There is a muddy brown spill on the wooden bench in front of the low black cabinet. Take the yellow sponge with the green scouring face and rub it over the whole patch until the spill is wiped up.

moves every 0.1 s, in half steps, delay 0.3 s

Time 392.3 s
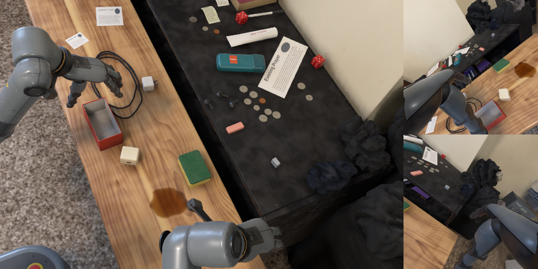C558 R548719317500600500591500542096t517487622i529606624m506607625r482607621e507700221 L461720405500600501409501458096t517513622i529394623m506393625r482393621e390744377

hold
L514504495e490494510
L535514487e484486521
L560526478e501488518
L583534470
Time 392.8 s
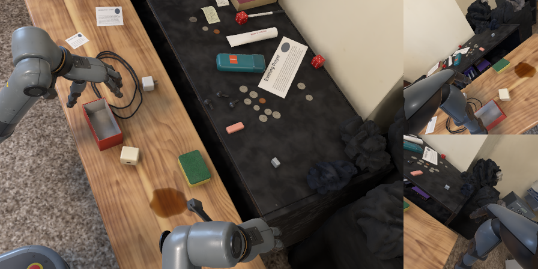C558 R548719317500600500591500542096t517487622i529606624m506607625r482607621e507700221 L461720404500600501409501458096t517513622i529394623m506393625r482393621e390744377

L597538466
L598540464
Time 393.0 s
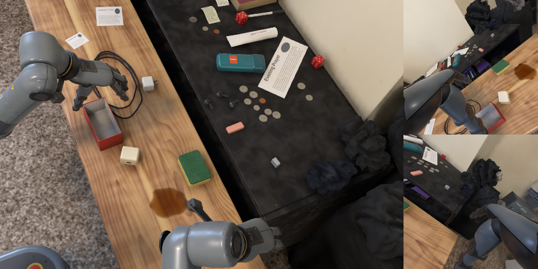C558 R548719317500600500591500542096t517487622i529606624m506607625r482607621e507700221 L464721403500600501409500458096t517513622i529394623m506393625r482393621e388742379

L598544464
L598548464
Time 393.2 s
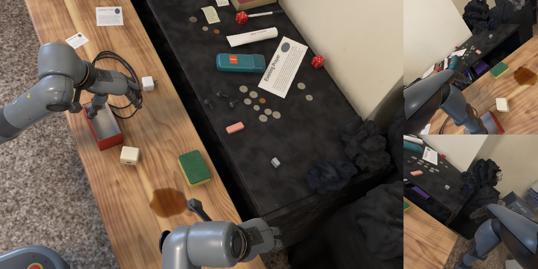C558 R548719317500600500591500542096t517487622i529606624m506607625r482607621e507701221 L476726399500600501409500458096t517513622i529394623m506393625r482393621e390742381

L595552464
L592556465
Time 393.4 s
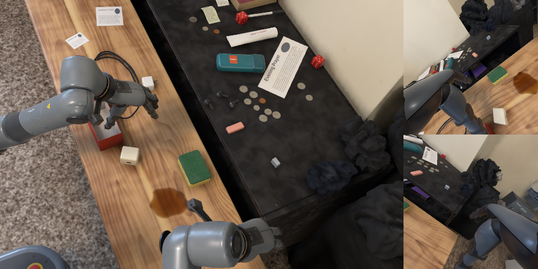C558 R548719317500600500591500542096t517487622i529606624m506607625r482607621e507700221 L486730396499600501409500458096t517513622i529394623m506393625r482393621e396741381

L587562466498502499500
L581568469
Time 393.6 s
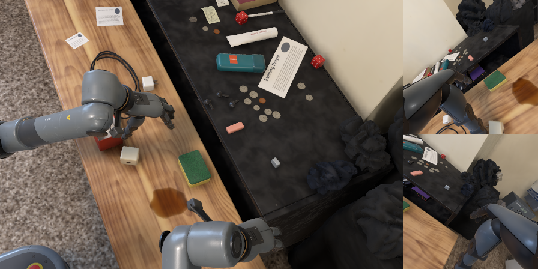C558 R548719317500600500591500542096t517487622i529606624m506607625r482607621e507700221 L494734393499600501409500458096t517513622i529394623m506393625r482393621e401741381

L567562475500500497500
L549548482
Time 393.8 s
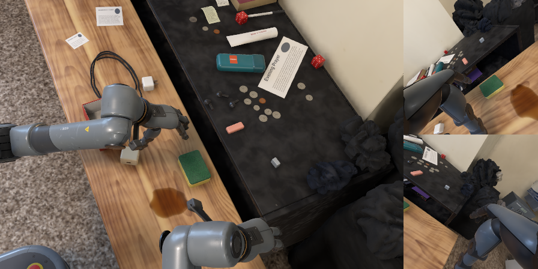C558 R548719317500600500591500542096t517487622i529606624m506607625r482607621e507700221 L504740389499600501409500458096t517513622i529394623m506393625r482393621e406741379

L526528489
L511512496
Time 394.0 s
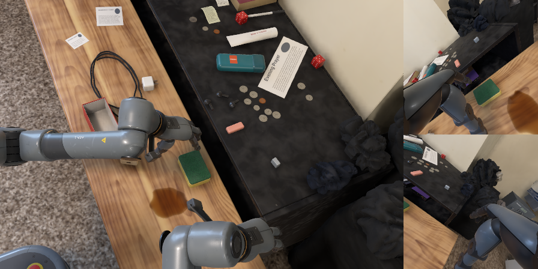C558 R548719317500600500591500542096t517487622i529606624m506607625r482607621e507700221 L515749386499600500409499459096t517513622i529394623m506393625r482393621e411741377

L503502500
hold
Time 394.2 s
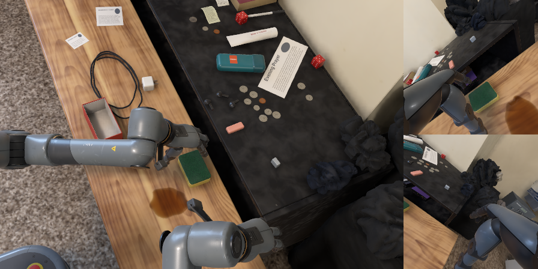C558 R548719317500600500591500542096t517487622i529606624m506607625r482607621e507700221 L519754384499600500409499459096t517513622i529394623m506393625r482393621e414741376

Lm500501500r500501500
L504510501502500497500t500499500i500502501r500505500
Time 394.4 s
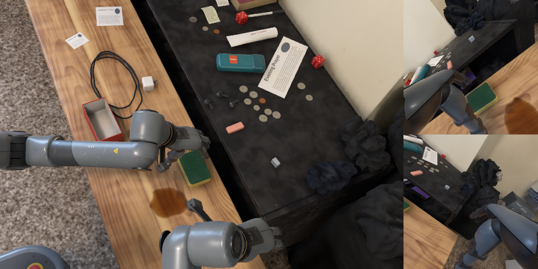C558 R548719317500600500591500542096t517487622i529606624m506607625r482607621e507700221 L520755384500600500409500459096t517513622i529394623m506393625r482393621e414741375

L513526503504500491500t500490503i500505502m500503501
L523542503507500485500t500498501i500502501m500503500r500502500
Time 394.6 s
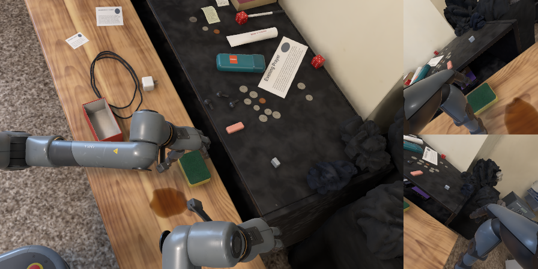C558 R548719317500600500591500542096t517487622i529606624m506607625r482607621e507700221 L520754384500600500409500459096t517513622i529394623m506393625r482393621e414741375

L528554503509500479500t500492502i500502501m500502500r500501500
L525552504508500483500t500501500m500502500
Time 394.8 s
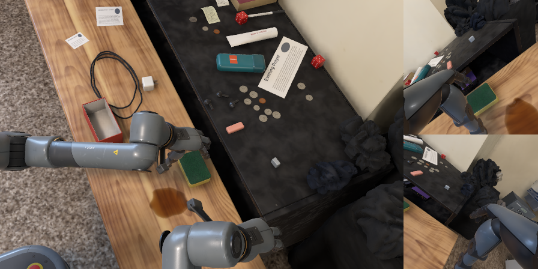C558 R548719317500600500591500542096t517487622i529606624m506607625r482607621e507700221 L521756384502600501409502459096t517512622i529395624m506394625r482396621e414741375

L516538502502500494500
L512526501498500503500m500501500
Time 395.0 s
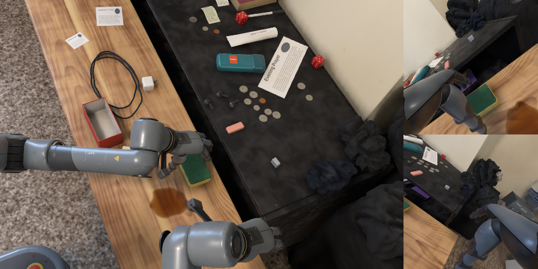C558 R548719317500600500591500542096t517487622i529606624m506607625r482607621e507701221 L524761384508600504409509459095t517508623i529397625m506396625r482397621e412742374

L509520502497500508500
L506518502494500511500
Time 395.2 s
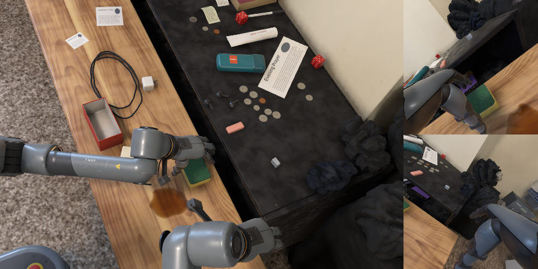C558 R548719317500600500591500542096t517487622i529606624m506607625r482607621e507701221 L526766385513599506410514459092t517506624i529399625m506397625r482398621e410744372

L506516502494500511500
L506514502494500511500
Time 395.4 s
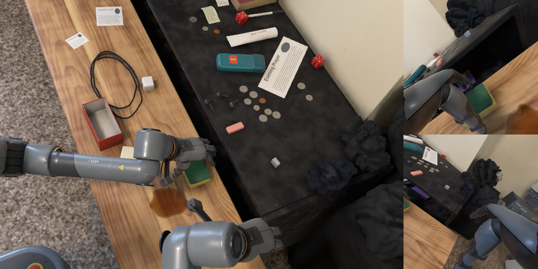C558 R548719317500600500591500542096t517487622i529606624m506607625r482607621e507700221 L527769385511599505410512459093t517508623i528400625m506398625r482398621e411744372

L504512501496500512500
L502506501497500508500
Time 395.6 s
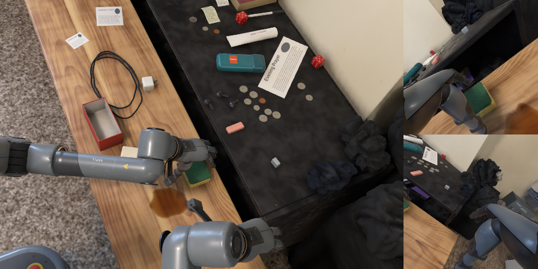C558 R548719317500600500591500542096t517487622i529606624m506607625r482607621e507700221 L528770385508600503409508459093t517508623i528400625m506398625r482398621e414743372

hold
L500500500
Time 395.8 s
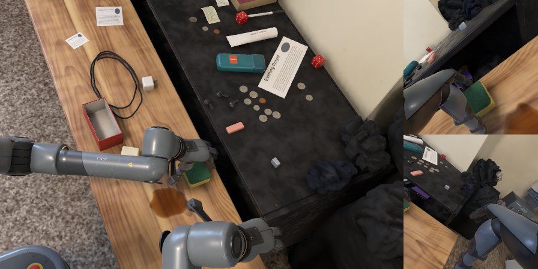C558 R548719317500600500591500542096t517487622i529606624m506607625r482607621e507700221 L528772385502600501409502459093t517508623i528400625m506398625r482398621e416742372

hold
Lt500499500
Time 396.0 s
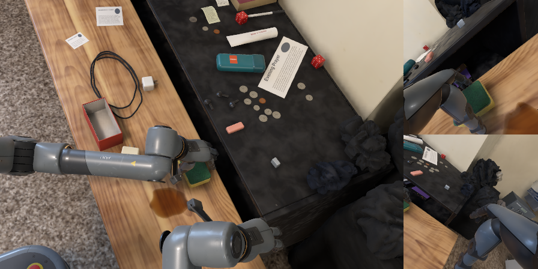C558 R548719317500600500591500542096t517487622i529606624m506607625r482607621e507700221 L528773385500600500409500459093t517508623i528400625m506398625r482398621e417742372

Lt500493500i500504499m500505499r501506500
Lt500488500i499509499m500511499r501512500
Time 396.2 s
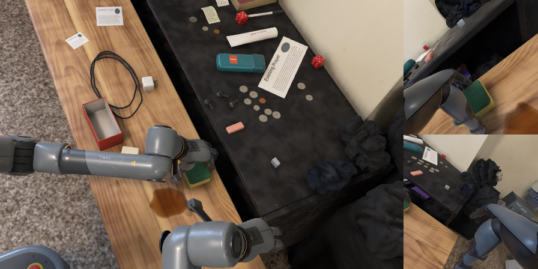C558 R548719317500600500591500542096t517487622i529606624m506607625r482607621e507700221 L528773385500600500409500459093t517508623i528400625m506398625r482398621e417742372

Lt500488500i499509499m500512500r501512500
Lt500489500i499509500m500513501r501512500
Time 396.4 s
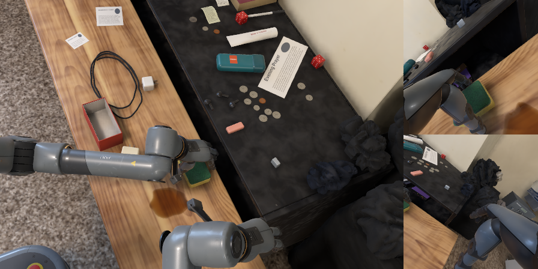C558 R548719317500600500591500542096t517487622i529606624m506607625r482607621e507700221 L528773385500600500409500459092t517507623i528400625m506398625r483398621e417742372

Lt500494500i499511500m500511500r501506500
Lt500494500i500505500m500505500r500505500
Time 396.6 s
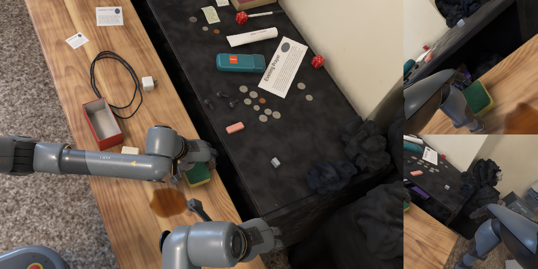C558 R548719317500600500591500542096t517487622i529606624m506607625r482607621e507700221 L528773385500600500409500459080t517501624i528405625m506403624r483405621e417742372

Lt500495500i500504500m500504500r500504500
Li500503500
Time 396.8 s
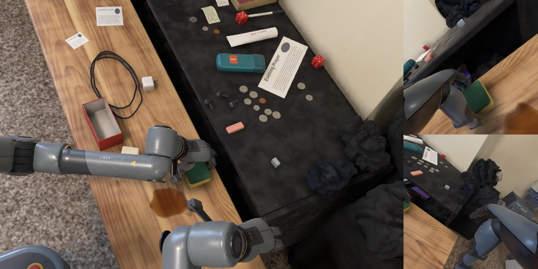C558 R548719317500600500591500542096t517487622i529606624m506607625r482607621e507700221 L528773385500600500409500459064t517493624i527412625m506413625r484414621e417742372

Lt500493500i500505500r501506500
Lt501479498i499512499m500506499
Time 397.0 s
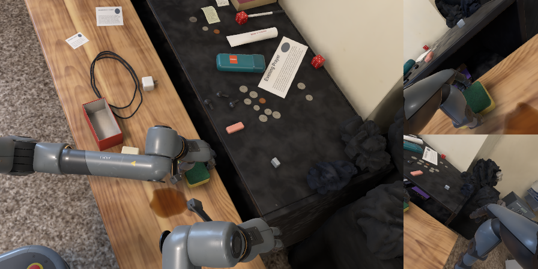C558 R548719317500600500591500542096t517487622i529606624m506607625r482607621e507701221 L528773385500600500409500459059t517492624i527416625m506416625r484416621e417742372

Lt502467494i499518497m500510498r500505500
Lt502473495m500510498r501506500
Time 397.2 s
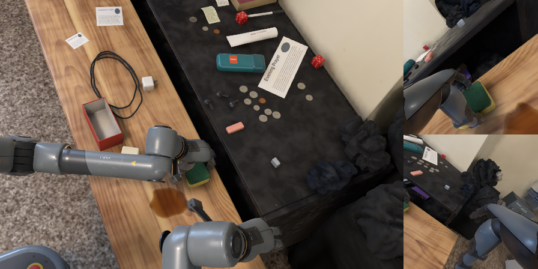C558 R548719317500600500591500542096t517487622i529606624m506607625r482607621e507701221 L528773385500600500409500459057t517491624i527417625m506417625r484418621e417742372

L500490497t501484497i499511499m500509499r501509500
L500476490t500493499i499507500r501510500
